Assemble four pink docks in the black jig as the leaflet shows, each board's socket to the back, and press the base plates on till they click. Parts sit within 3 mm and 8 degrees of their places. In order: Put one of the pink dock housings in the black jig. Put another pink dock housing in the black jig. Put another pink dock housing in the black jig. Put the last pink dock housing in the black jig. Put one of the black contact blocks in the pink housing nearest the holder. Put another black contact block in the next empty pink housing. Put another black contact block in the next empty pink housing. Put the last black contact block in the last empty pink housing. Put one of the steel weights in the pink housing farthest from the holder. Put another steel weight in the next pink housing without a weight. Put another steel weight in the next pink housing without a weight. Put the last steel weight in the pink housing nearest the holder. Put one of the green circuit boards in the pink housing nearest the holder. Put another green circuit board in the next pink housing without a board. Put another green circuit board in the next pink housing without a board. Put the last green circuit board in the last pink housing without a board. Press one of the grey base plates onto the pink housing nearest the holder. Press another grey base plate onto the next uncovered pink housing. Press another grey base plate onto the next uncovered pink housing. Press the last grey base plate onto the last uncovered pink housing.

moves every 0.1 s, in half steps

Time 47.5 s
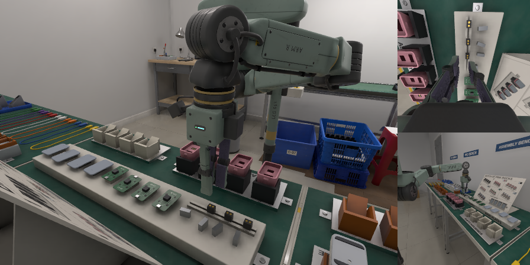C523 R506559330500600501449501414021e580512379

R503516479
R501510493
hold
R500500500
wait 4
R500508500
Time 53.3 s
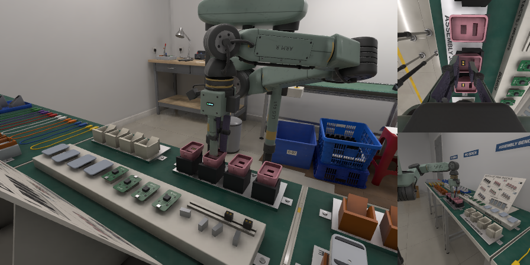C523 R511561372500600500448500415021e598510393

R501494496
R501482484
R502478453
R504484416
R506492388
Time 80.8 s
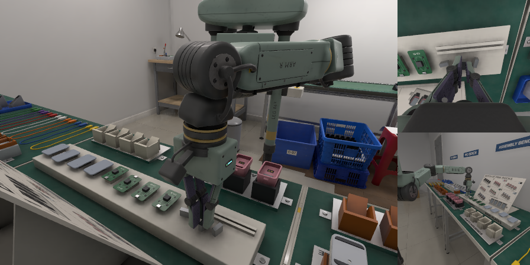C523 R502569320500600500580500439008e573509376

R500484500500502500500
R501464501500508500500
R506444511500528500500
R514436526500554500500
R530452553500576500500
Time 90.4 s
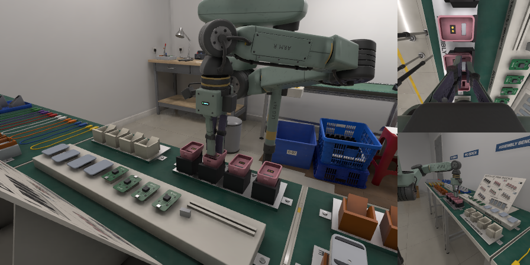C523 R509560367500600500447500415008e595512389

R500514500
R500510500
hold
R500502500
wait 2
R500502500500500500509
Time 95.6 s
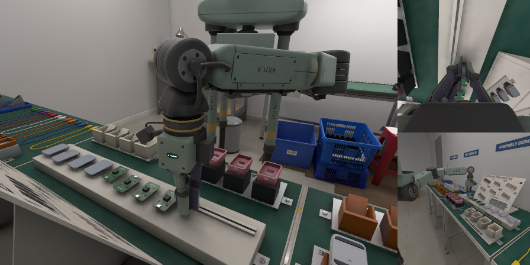C523 R494566327500600500464500407008e570516374

R499442513500504500500
R498436531500506500500
R500452568500510500500
R501474602500512500500
R502492619500512500500
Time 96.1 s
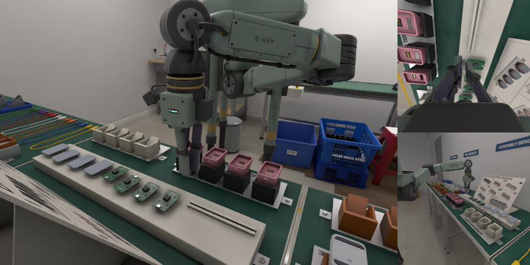C523 R494555344500600499457499410008e575509377

R500498623500512500500e539498520
R499502622503512500500
R500502612503512500500
R501504593503510500500
R500506571503506500500
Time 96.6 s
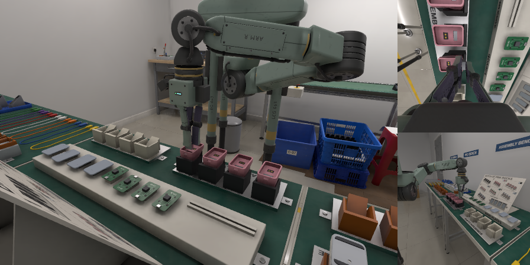C523 R494555372500600499448499414008e583508382

R499510543
R499512521
R499508507
hold
hold
hold
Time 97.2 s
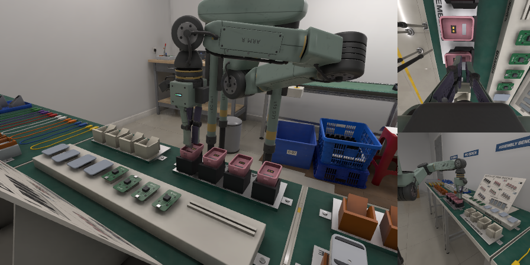C523 R494557376500600500448500415008e583508382

hold
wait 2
R500506500500502500500
R500512500
R500516500
R500516500
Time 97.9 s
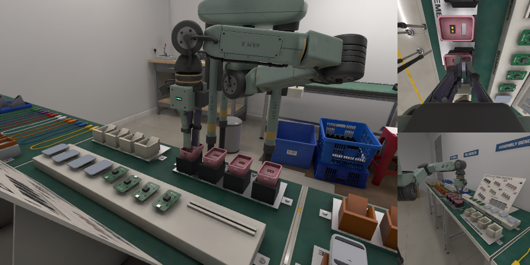C523 R494560376500600500447500415008e583509382

R500514500
R500510500
hold
R500502500
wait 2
R500502500500500500509
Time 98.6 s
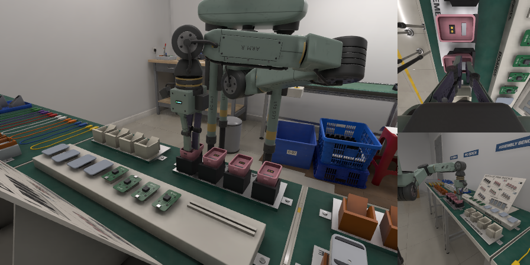C523 R494561376500600500447500415008e584510382

R500500500
hold
hold
R494496497500502500504
R486484495500504500500
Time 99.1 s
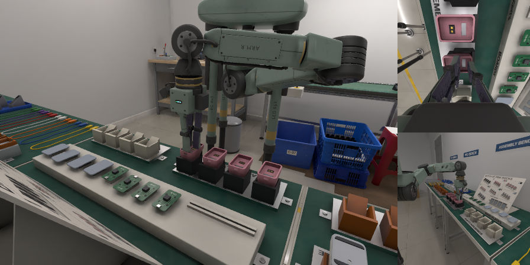C523 R493561376500600500447500415020e583510381

R466478487500522500500
R441482475500552500500
R422492466500578500500
R415498465500588500500
R412500465499592501500
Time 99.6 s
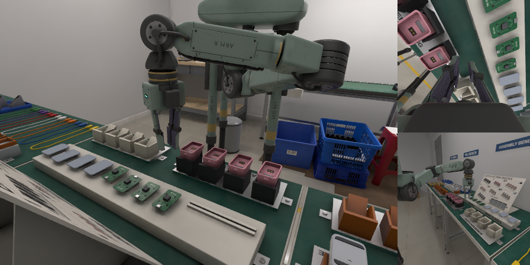C523 R477557370500600501412501452021e566513373

R415500465499592501500e417504478
R415500465499592501500e417490486
R418500465497590500500e417496489
R425506469499582501500e425510490
R440514474499566501500
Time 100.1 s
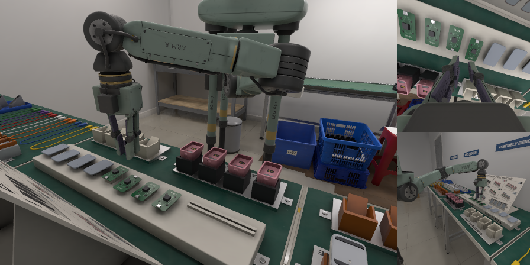C523 R455558361501600501405500532021e543514369

R461516483499544501500
R480516492499522501500
R493512496499510501500
R499506499
hold
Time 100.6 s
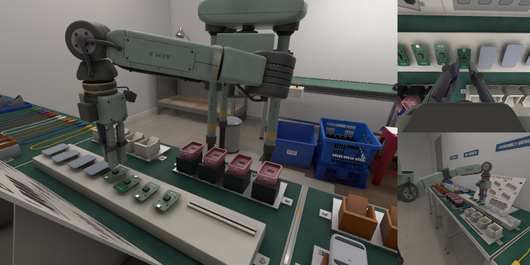C523 R450561359500600500415500553021e538517368

hold
hold
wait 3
R500508500
R500516500
R499526499
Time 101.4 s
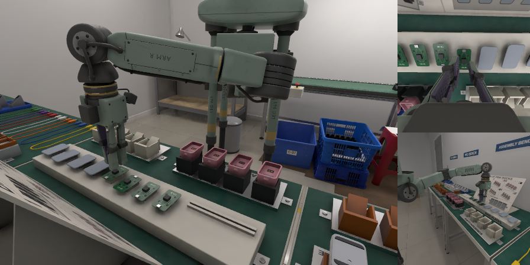C523 R450563359500600500415500552021e538517368

R499528499
R500524500
R500514500
R500506500
R500502500
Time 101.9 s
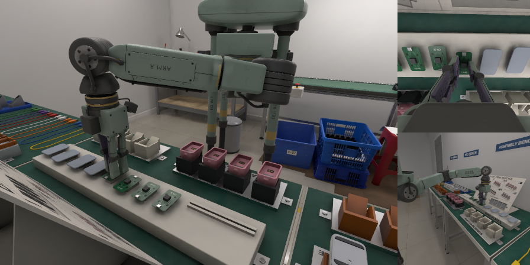C523 R450568358500600500415500552021e538520367

R500500500500500500489
hold
hold
hold
hold
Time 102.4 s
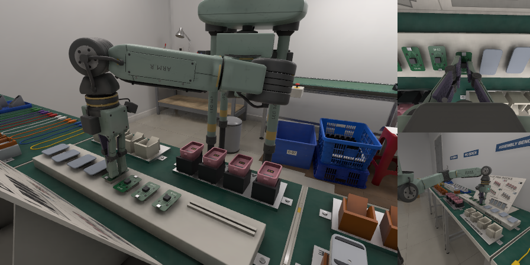C523 R450568358500600500415500552012e538520367

hold
R500500500500500500497
R500500500500500500497
R500500500500500500497
R500500500500500500497
R500500500500500500497
R500498500
R500484500
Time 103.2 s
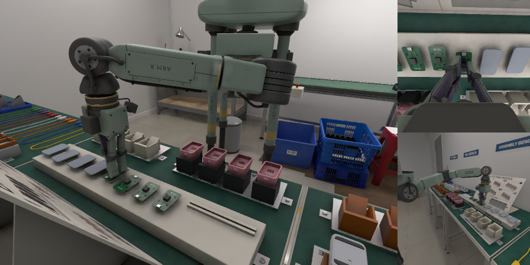C523 R450567358500600500415500552012e538520367

R503466500
R516448506
R536442517
R568460530
R596484543500500500500e600478516
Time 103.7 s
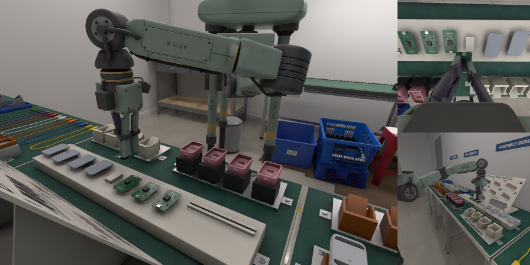C523 R460556363500600500415500552012e546514369

R611498548e617472527
R614500551e617482532
R608502551e607498534
R598502544
R581504537
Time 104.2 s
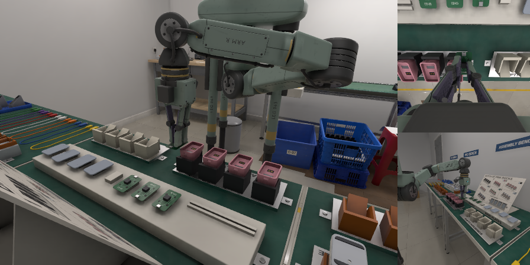C523 R488556375499600499415500552012e575511377

R562506527
R536510517
R517512508
R507508504
hold
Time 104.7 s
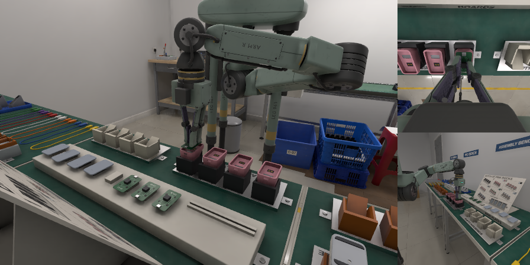C523 R495558379500600500415500552012e584514381

R500500500
hold
hold
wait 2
R501508501
R502514504
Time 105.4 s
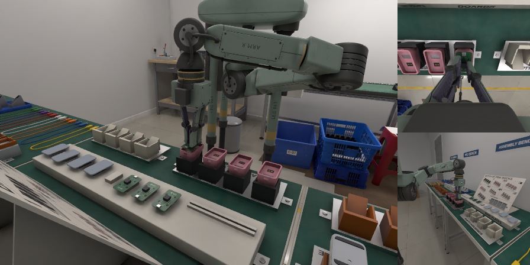C523 R495558379500600500415500552012e584514381

R502516504
R500512503
R500508500
hold
hold
